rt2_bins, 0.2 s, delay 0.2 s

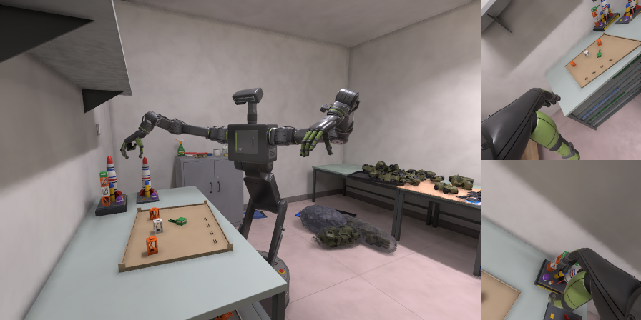R 593 -398 310, 0 0 -100, 77 -63 0, 48, tips 15 15 125, 24 78 126, 6 79 126, -10 40 66, -22 39 59. L 442 499 365, 1 -1 -100, -76 65 -1, 96, tips 15 12 123, 21 -106 124, 4 -106 125, -13 -107 122, -28 -104 102. Base. Camera 1267 679 459, -84 -52 -15, -53 85 0

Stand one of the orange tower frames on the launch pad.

0 129 129 128 128 128 128 127 128 128 128 128 128 128 128 128 128 128 128 128 128 128 128 129 129 127 128 128 128 0 128 128 128 128 128 128 128 128 128 128 128 128 128 128 128 149 171 140
